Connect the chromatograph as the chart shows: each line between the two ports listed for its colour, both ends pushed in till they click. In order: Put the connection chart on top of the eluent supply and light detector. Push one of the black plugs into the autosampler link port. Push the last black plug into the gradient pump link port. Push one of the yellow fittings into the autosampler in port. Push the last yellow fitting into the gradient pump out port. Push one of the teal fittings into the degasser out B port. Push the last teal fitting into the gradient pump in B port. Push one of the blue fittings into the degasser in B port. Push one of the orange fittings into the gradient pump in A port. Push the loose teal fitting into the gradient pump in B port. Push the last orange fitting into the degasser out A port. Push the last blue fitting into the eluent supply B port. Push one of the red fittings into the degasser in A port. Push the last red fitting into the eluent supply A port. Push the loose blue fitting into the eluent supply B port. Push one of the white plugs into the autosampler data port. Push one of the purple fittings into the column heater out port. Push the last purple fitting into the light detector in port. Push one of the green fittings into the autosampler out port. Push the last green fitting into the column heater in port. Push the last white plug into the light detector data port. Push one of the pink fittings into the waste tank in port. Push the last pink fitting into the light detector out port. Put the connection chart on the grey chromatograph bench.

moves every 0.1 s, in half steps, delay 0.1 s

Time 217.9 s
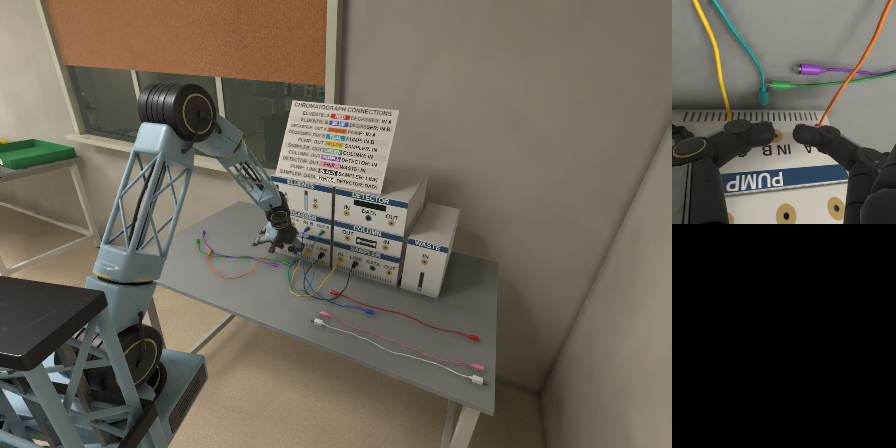C527 R461673535503586551405486528018t500478658i530625657m500519660r470625657e423530429

R562504489511496498500e555508484
R549504495509496498500e558508481
R536502495506498498500e555506478
R519500497e534504484
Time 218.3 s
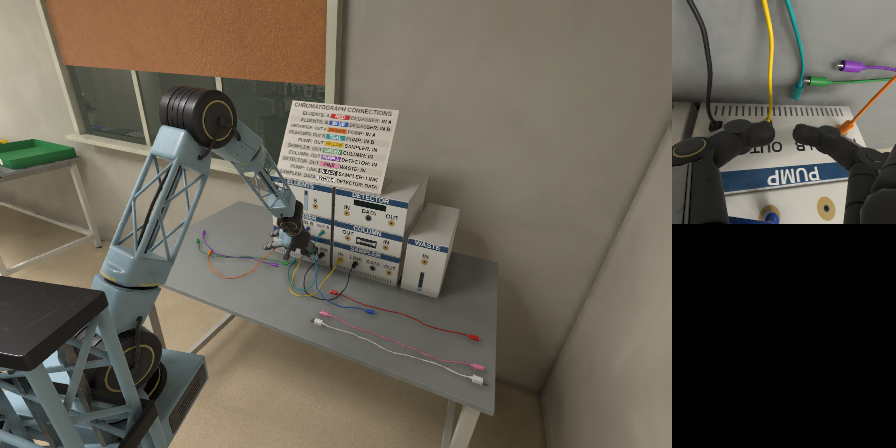C527 R472674533503582556404487525018t500478658i530625657m500519660r470625657e434531425

R503498500e513502494
Re504500499
hold
hold
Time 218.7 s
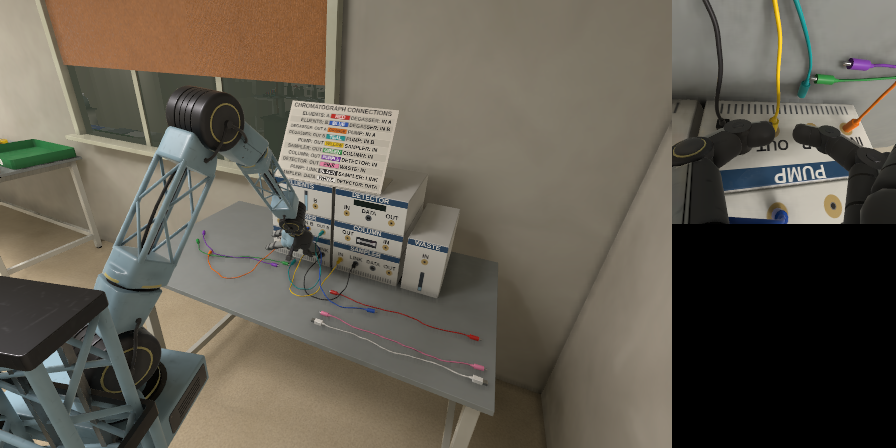C527 R472674533503582557404487525018t500478658i530625657m500519660r470625657e436531424

hold
R509514513501500502500t500501500e505512517
R517526525e514524531
R517532525e521526530
R510526515e520520520
